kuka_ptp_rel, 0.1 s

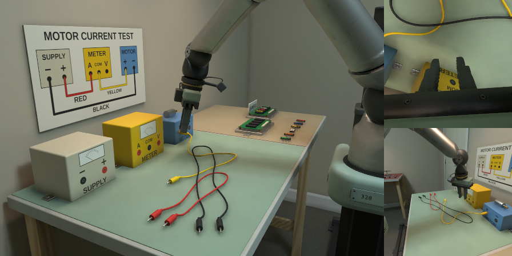R joints 50 36 -49 108 48 47 -68, 91 -526 99, 11 -17 -98, 82 57 -1, 26. Torso joints 471. Base. Camera 881 -62 363, -84 -46 -28, -48 88 -1

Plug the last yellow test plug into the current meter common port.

PTP_REL {A1 -1.01, A2 -1.09, A3 2.16, A4 0.62, A5 -1.05, A6 -0.25, A7 -3.77}
